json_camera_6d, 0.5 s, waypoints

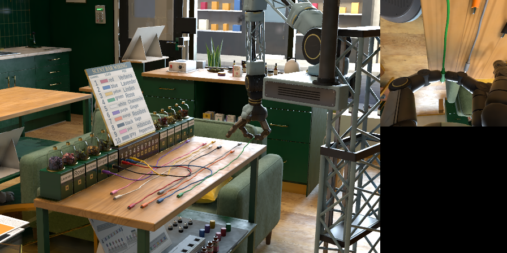R 294 55 2709, 1 91 42, -90 -18 41, 5, tips 0 -16 157, 30 115 164, 0 12 160, -30 116 164. Base. Camera 1569, 2 -98 -22
{"arm": {"position": [0.294, 0.055, 2.709], "rotation": [-0.444, 0.378, -0.812, -0.896, -0.178, 0.406], "gripper": 0.005, "thumb": [0.000, -0.016, 0.157], "index": [0.030, 0.115, 0.164], "middle": [0.000, 0.012, 0.160], "ring": [-0.030, 0.116, 0.164]}, "base": [0.000, 0.000, 0.000]}

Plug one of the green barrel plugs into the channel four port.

{"arm": {"position": [0.287, 0.031, 2.703], "rotation": [-0.415, 0.378, -0.828, -0.910, -0.177, 0.375], "gripper": 0.000, "thumb": [0.000, -0.012, 0.155], "index": [0.030, 0.110, 0.168], "middle": [0.000, 0.006, 0.157], "ring": [-0.030, 0.110, 0.168]}, "base": [0.000, 0.000, 0.000]}
